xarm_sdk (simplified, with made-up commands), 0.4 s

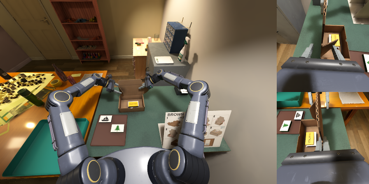R 641 -86 180, 7 76 -64, 100 -4 6, 2. L 642 94 170, 1 -76 -65, -100 5 -7, 64. Base. Head -6 48. Camera 53 -8 781, 66 -7 -74, -10 -99 0
right.set_servo_cartesian([640.5, -85.6, 180.3, 174.4, -49.6, 92.2])
right.set_gripper_position(19)
left.set_servo_cartesian([642.3, 94.1, 169.6, -173.8, -49.5, -97.4])
left.set_gripper_position(497)
base.move(0.0, 0.0, 0.0)
head.move(-6.0, 47.9)

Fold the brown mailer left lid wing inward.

right.set_servo_cartesian([640.6, -85.2, 179.4, 174.0, -49.6, 92.6])
right.set_gripper_position(28)
left.set_servo_cartesian([645.4, 83.7, 170.0, -173.9, -50.0, -97.9])
left.set_gripper_position(420)
head.move(-5.8, 47.9)
